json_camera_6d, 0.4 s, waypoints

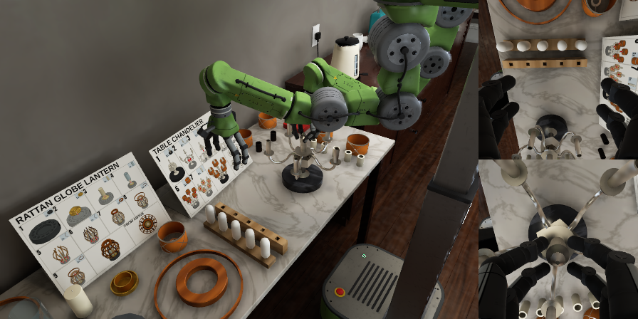R 251 -88 1303, -8 88 48, -66 -40 63, 21, tips 18 -19 146, 18 19 146, -18 18 146, -18 -18 147. L -39 -10 1038, 7 81 59, -72 -36 59, 100, tips 18 58 147, 18 -58 147, -18 -58 147, -18 58 147. Base. Camera 923, -8 -81 -58
{"right": {"position": [0.251, -0.088, 1.303], "rotation": [-0.746, 0.262, -0.613, -0.661, -0.405, 0.632], "gripper": 0.021, "thumb": [0.018, -0.019, 0.146], "index": [0.018, 0.019, 0.146], "middle": [-0.018, 0.018, 0.146], "ring": [-0.018, -0.018, 0.147]}, "left": {"position": [-0.039, -0.010, 1.038], "rotation": [-0.688, 0.468, -0.555, -0.722, -0.363, 0.590], "gripper": 0.100, "thumb": [0.018, 0.058, 0.147], "index": [0.018, -0.058, 0.147], "middle": [-0.018, -0.058, 0.147], "ring": [-0.018, 0.058, 0.147]}, "base": [0.000, 0.000, 0.000]}

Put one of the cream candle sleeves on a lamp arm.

{"right": {"position": [0.246, -0.120, 1.279], "rotation": [-0.658, 0.465, -0.592, -0.751, -0.343, 0.564], "gripper": 0.022, "thumb": [0.018, -0.019, 0.146], "index": [0.018, 0.019, 0.146], "middle": [-0.018, 0.019, 0.146], "ring": [-0.018, -0.019, 0.147]}, "left": {"position": [-0.040, -0.010, 1.039], "rotation": [-0.688, 0.469, -0.554, -0.722, -0.362, 0.590], "gripper": 0.101, "thumb": [0.018, 0.058, 0.147], "index": [0.018, -0.058, 0.146], "middle": [-0.018, -0.058, 0.147], "ring": [-0.018, 0.058, 0.146]}, "base": [0.000, 0.000, 0.000]}
